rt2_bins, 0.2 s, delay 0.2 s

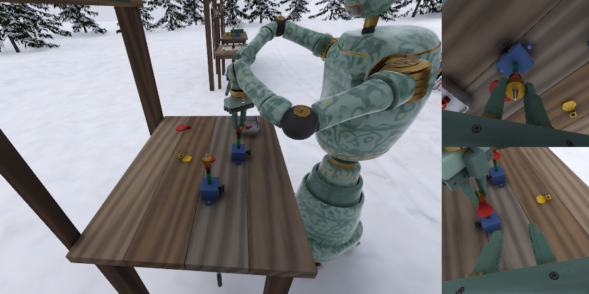R 553 -47 234, 30 72 -63, 95 -24 18, 38. L 520 118 161, 0 0 -100, 81 58 0, 25. Base. Camera 515 834 546, 10 -82 -56, -100 -9 -4

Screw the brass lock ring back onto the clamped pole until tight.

0 128 128 128 128 128 128 167 128 128 128 128 128 128 172 128 128 128
